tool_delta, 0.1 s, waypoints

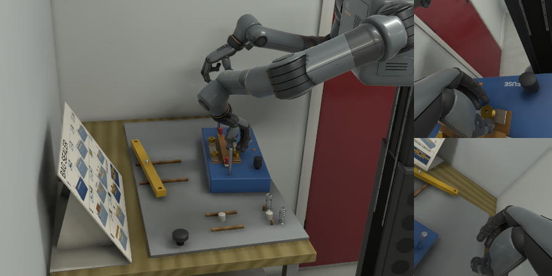R 54 631 1763, 0 100 0, -100 0 -3, 27, tips 17 25 123, 25 68 124, 6 69 124, -13 40 66. L 116 746 1462, -1 100 -2, -70 -2 -71, 26, tips 16 -26 123, 26 -69 125, 6 -68 125, -13 -41 64. Base. Camera 840, 1 44 90, 100 -3 0

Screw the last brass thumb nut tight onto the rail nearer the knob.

R500500500500501501499t500500500i500501500m500500500r500500500 L501499500501500451500t500501500i500501500m500500500r500500502 B500500500
